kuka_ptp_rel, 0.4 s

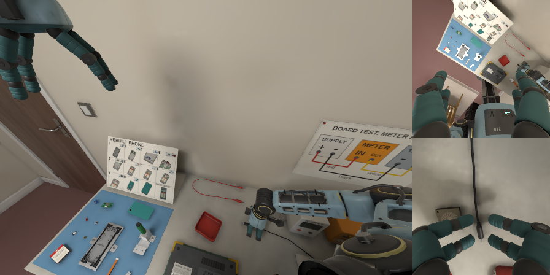R joints 23 74 -69 116 52 -60 -89, 300 -317 839, -1 0 -100, -74 67 1, 18, tips 19 -17 109, 19 17 109, -19 18 109, -19 -18 109. L joints 146 8 -123 46 -36 115 -57, 472 121 1464, 0 0 -100, 0 -100 0, 112, tips 19 66 131, 19 -66 131, -19 -66 131, -19 66 131. Torso joints 829. Base. Camera 135 -31 1543, 75 -27 -61, -34 -94 0

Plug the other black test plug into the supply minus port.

R: PTP_REL {A1 -0.01, A2 -0.48, A3 -0.09, A4 -0.79, A5 -0.03, A6 0.21, A7 -0.31}
R: GRIP(18.9)
L: PTP_REL {A1 -0.07, A2 -0.08, A3 -0.01, A4 -0.16, A5 -0.01, A6 0.04, A7 -0.06}
